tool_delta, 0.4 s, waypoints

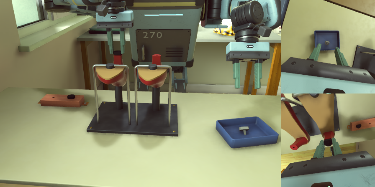R -80 218 847, 2 100 -2, -100 2 10, 26. L 307 291 704, -4 87 -49, -100 0 8, 46. Base. Camera 436, -1 41 91, 100 1 0

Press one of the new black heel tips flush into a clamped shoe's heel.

R500501520500499500490 L501500501500500500500 B500500500
